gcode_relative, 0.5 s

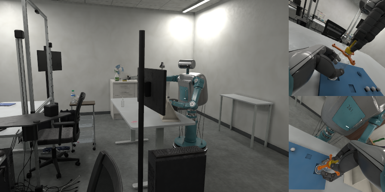R 487 -100 143, -1 1 -100, -88 48 1, 7, tips 15 31 124, 15 63 125, 6 43 74. L 489 -98 58, 5 -94 -34, -100 -5 0, 27, tips 15 -26 124, 24 -67 125, 6 -68 125. Base. Camera 1636 2289 626, -37 -91 -17, -93 37 1

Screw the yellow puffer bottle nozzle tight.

T1 G91 G1 X-0.3 Y0.3 Z0.4 A0.4 B0.0 C40.5 S6.8
T2 G91 G1 X0.0 Y0.0 Z0.0 A0.0 B0.0 C0.0 S11.9
